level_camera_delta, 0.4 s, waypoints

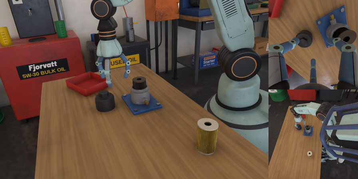R -105 300 729, -1 100 0, 81 1 -59, 87, tips 0 -52 147, 45 26 147, -45 26 147. Base. Camera 427, -3 44 90, 100 8 0

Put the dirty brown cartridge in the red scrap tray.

R589490511500502499501t500500501i500500500m500501500 B500500500
